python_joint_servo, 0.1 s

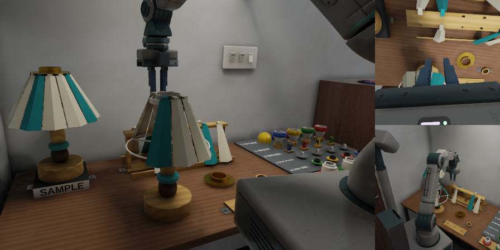R joints -37 38 -8 79 5 64 7, 561 311 1049, 0 -1 -100, 37 -93 1, 22. Torso joints 569. Base. Camera -206 389 1157, 94 -21 -26, -21 -98 2
arm.servo_j([-0.646, 0.662, -0.139, 1.381, 0.086, 1.113, 0.123])
arm.gripper.move(0.022)
torso.move(0.569)
base.move(0.000, 0.000, 0.000)

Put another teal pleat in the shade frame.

arm.servo_j([-0.608, 0.809, -0.147, 1.205, 0.110, 1.135, 0.159])
